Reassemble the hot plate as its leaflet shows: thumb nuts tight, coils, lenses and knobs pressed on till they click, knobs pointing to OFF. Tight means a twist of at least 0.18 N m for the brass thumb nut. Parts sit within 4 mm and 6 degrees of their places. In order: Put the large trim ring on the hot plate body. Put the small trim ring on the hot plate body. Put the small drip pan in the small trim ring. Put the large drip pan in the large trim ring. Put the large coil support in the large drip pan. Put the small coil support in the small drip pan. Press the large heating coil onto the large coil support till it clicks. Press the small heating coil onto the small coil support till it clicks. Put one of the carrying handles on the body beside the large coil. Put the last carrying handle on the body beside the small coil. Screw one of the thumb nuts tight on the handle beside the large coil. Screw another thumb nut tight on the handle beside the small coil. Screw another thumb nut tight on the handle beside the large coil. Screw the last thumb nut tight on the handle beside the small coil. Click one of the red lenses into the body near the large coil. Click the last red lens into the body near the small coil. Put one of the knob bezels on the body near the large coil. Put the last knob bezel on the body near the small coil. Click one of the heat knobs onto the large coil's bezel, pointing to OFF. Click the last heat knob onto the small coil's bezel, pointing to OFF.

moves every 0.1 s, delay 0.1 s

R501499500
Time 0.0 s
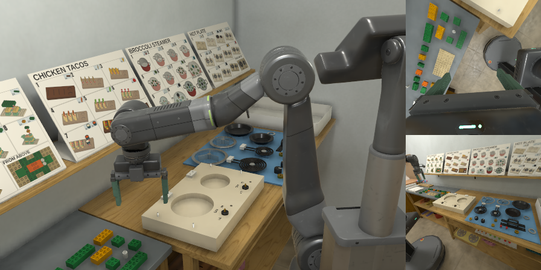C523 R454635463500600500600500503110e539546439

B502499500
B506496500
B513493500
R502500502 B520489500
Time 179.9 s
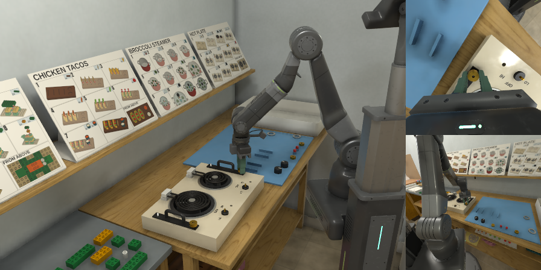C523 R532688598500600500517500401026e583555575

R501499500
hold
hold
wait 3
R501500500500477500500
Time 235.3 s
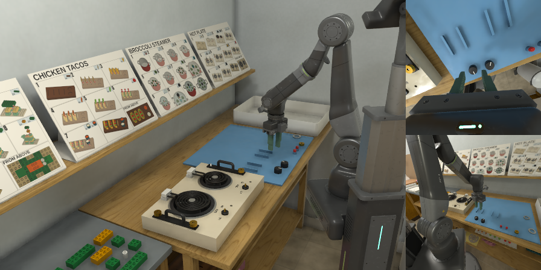C523 R575676631499600499572501569038e612546584

R550498542501486499500
R550497543501486499500
R550497543501486499500
R548500544501485499500
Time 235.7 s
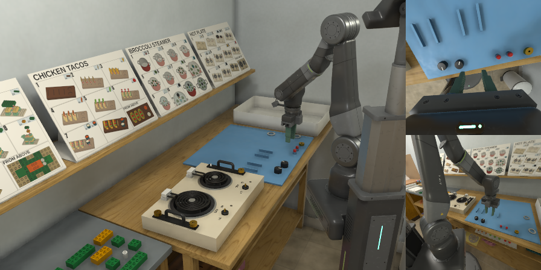C523 R594675647499600500558501581038e616547590

R545503546501485499500
R537508547501486499500
R529512546501487499500
R519516543500489499500
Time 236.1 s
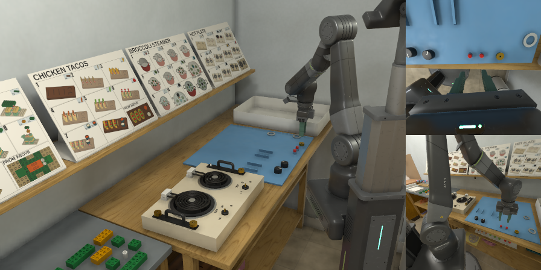C523 R612679668499600500537501593038e618551607

R511518539500490499500
R506519534501491499500
R505518528501492499500
R503516519501495500500
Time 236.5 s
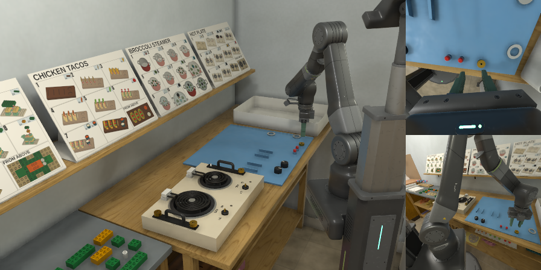C523 R616687683500600499524501597038e616558622

R502514512501498500500
R501511506
R501510503
hold
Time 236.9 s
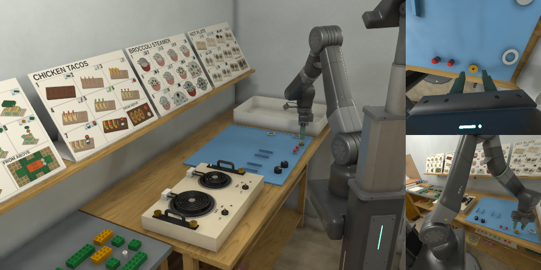C523 R616692687500600500522500598038e616562628

hold
R500499499
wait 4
R500500498
hold
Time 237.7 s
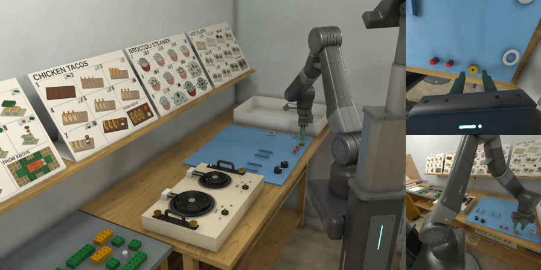C523 R616693687500600500522500597038e615562628

hold
R500499499
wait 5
R500506499
R501512499
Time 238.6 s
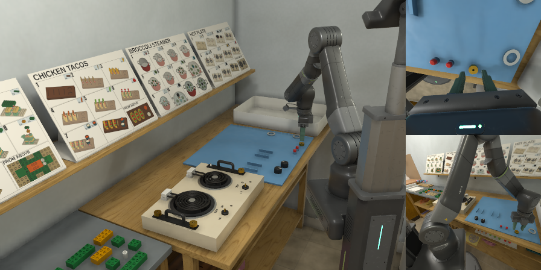C523 R616693687500600500522500597038e615562628

R501515499
R501514499
R500512498
R500508498
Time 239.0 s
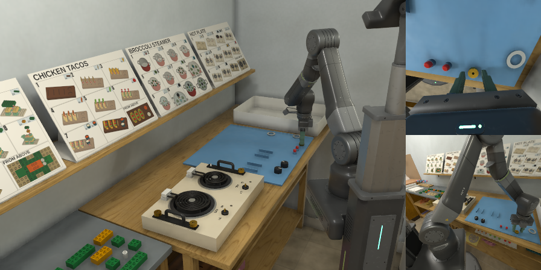C523 R616699687500600500522500597038e614565632

R500504499
hold
hold
R501499499500500500462
hold
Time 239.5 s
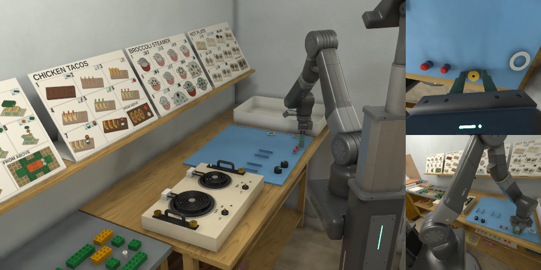C523 R616701687500600500522500597038e614566634

hold
hold
hold
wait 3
R499491499
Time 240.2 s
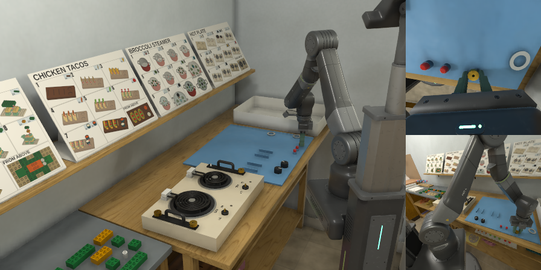C523 R616701687500600500522500597025e614566634

R497482498500499500500
R490478493500497500500
R480480487500492500500
R466483479500483500500
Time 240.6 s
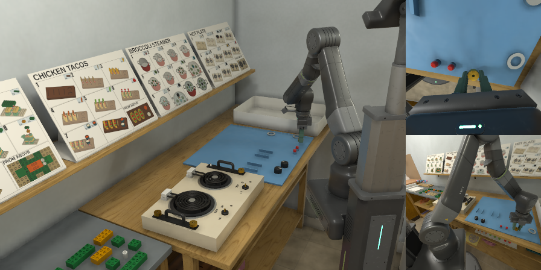C523 R613694685500600500519500598025e614563629

R456487473500475500500
R451490469500472500500
R450491469500473501500
R449491469499474501500
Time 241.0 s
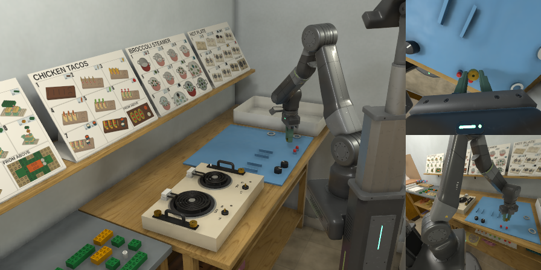C523 R594689673501600501483500599025e607558618

R449491468499473501500
R449492468500473500500
R449492468500474501500
R448492469499474501500
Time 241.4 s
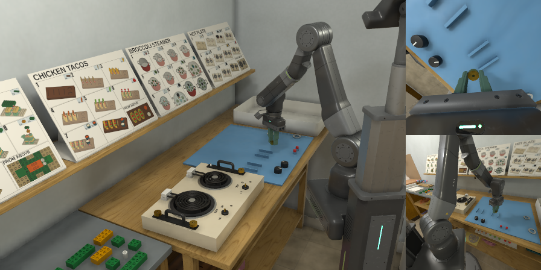C523 R570685657501600501442500582025e597555605

R448491469499473501500
R449492469500473500500
R449491469500473501500
R449492469500473501500
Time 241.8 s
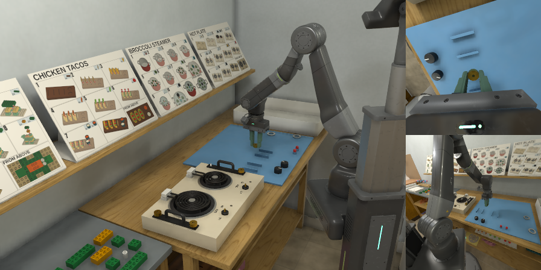C523 R548682643501600501415500552025e590556596

R449492469499474501500
R448492469499474500500
R449491469500474500500
R452492471500475501500
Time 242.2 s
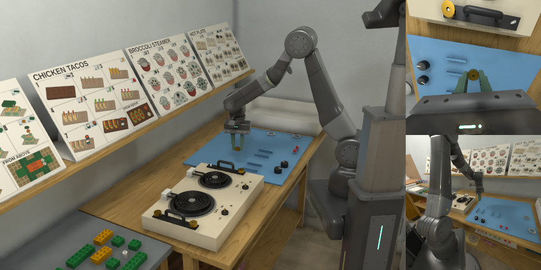C523 R528679631501600500402501520025e584557591

R457493474499477501500
R462494477499479501500
R466496480500480501500
R473499484500483501500
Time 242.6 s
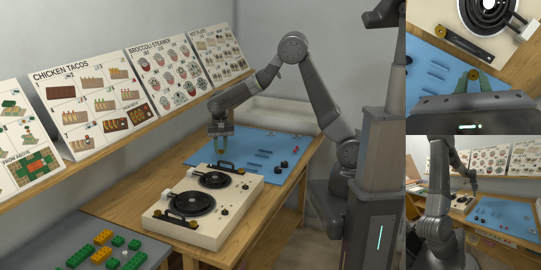C523 R509676619500600500401500483025e574562585

R480501487500487500500
R486504491500492500500
R489507493
R494510496
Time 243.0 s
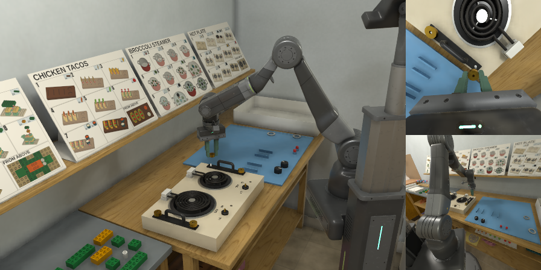C523 R501678614500600500405500470025e569565583

R498509498
R501505500
hold
hold
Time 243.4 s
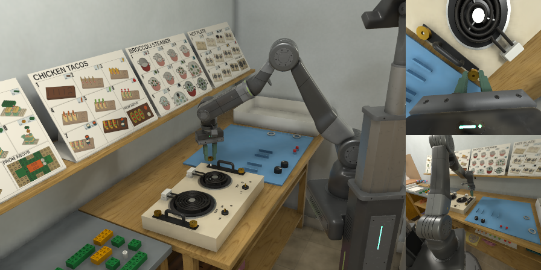C523 R501681614500600500404500470025e567566583

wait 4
R501500501
hold
R501499500
hold
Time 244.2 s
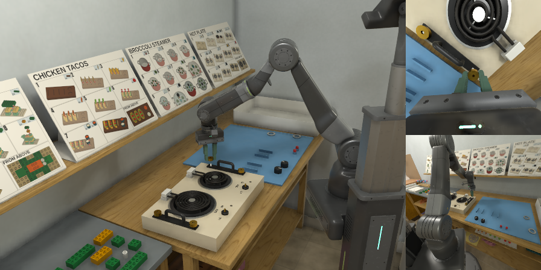C523 R501681614500600500404500470025e567566583

hold
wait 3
R502503501
R502506501
R502507501
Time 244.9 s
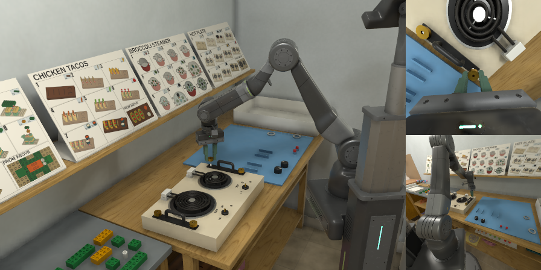C523 R501683614500600500404500470025e567566583

R501506500
R501505500
R500504500
hold
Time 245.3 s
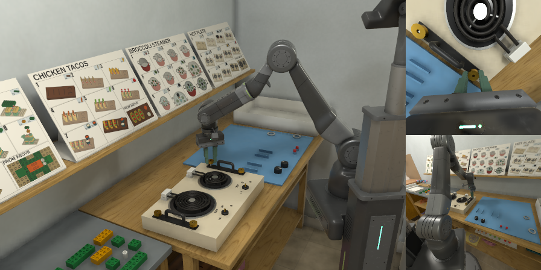C523 R501685615500600500404500470024e566567584

R501500500
hold
hold
R501503499
R501506499500503500500
